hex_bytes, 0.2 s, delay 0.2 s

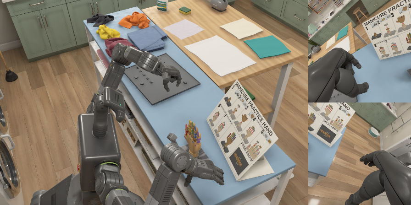R 120 974 631, 0 100 0, 97 0 24, 96, tips 15 -12 123, 21 106 124, 4 106 125, -13 107 122, -28 104 102. L 37 952 1133, 6 100 4, -83 7 -55, 24, tips 15 -20 124, 15 -75 126, 6 -43 74, -10 -41 65, -21 -39 60. Base. Camera 1296, -4 68 73, 100 5 0

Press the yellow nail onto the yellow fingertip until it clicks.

done
